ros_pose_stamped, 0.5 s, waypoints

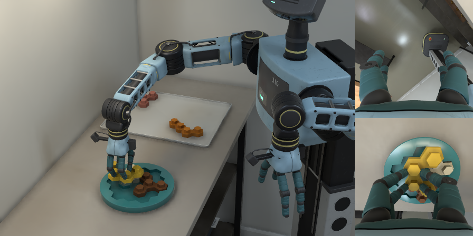R 558 -119 84, -1 0 -100, -55 -83 1, 20, tips 18 -18 130, 19 19 130, -19 19 131, -19 -19 131. L 280 403 318, 0 0 -100, 0 -100 0, 112, tips 19 66 131, 19 -66 131, -19 -66 131, -19 66 131. Base. Camera 819 1384 1174, -24 -82 -51, -96 29 -1
right_pose: {position: {x: 0.5583, y: -0.1194, z: 0.0844}, orientation: {x: 0.958, y: -0.288, z: -0.003, w: 0.003}}
right_gripper: {position: 0.0200}
right_thumb: {thumb_x: 0.0185, thumb_y: -0.0175, thumb_z: 0.1305}
right_index: {index_x: 0.0186, index_y: 0.0187, index_z: 0.1303}
right_middle: {middle_x: -0.0186, middle_y: 0.0194, middle_z: 0.1309}
right_ring: {ring_x: -0.0186, ring_y: -0.0192, ring_z: 0.1311}
left_pose: {position: {x: 0.2797, y: 0.4030, z: 0.3182}, orientation: {x: 1.000, y: 0.000, z: -0.001, w: 0.001}}
left_gripper: {position: 0.1117}
left_thumb: {thumb_x: 0.0186, thumb_y: 0.0661, thumb_z: 0.1310}
left_index: {index_x: 0.0186, index_y: -0.0662, index_z: 0.1310}
left_middle: {middle_x: -0.0186, middle_y: -0.0661, middle_z: 0.1310}
left_ring: {ring_x: -0.0186, ring_y: 0.0661, ring_z: 0.1310}
base: {forward: 0.0000, left: 0.0000, turn_left: 0.000}

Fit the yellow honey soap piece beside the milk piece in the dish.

right_pose: {position: {x: 0.5622, y: -0.1060, z: 0.0758}, orientation: {x: 0.965, y: -0.263, z: 0.000, w: 0.002}}
right_gripper: {position: 0.0051}
right_thumb: {thumb_x: 0.0185, thumb_y: -0.0110, thumb_z: 0.1285}
right_index: {index_x: 0.0186, index_y: 0.0071, index_z: 0.1265}
right_middle: {middle_x: -0.0186, middle_y: 0.0064, middle_z: 0.1268}
right_ring: {ring_x: -0.0186, ring_y: -0.0056, ring_z: 0.1268}
left_pose: {position: {x: 0.2797, y: 0.4027, z: 0.3183}, orientation: {x: 1.000, y: 0.000, z: -0.001, w: 0.001}}
base: {forward: 0.0001, left: 0.0001, turn_left: 0.000}
